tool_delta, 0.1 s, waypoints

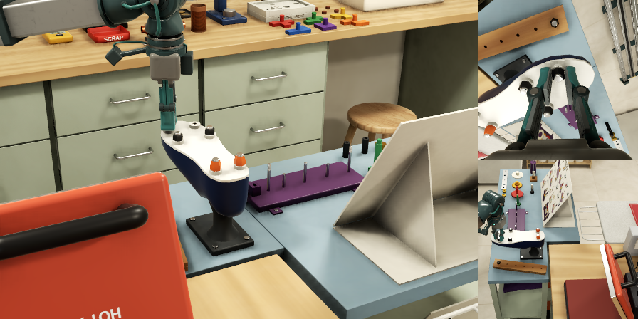R -124 497 1183, 0 100 0, -1 0 100, 18. Base. Camera 667, 0 44 90, 100 -1 0

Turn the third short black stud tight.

R500500499500500499508 B500500500
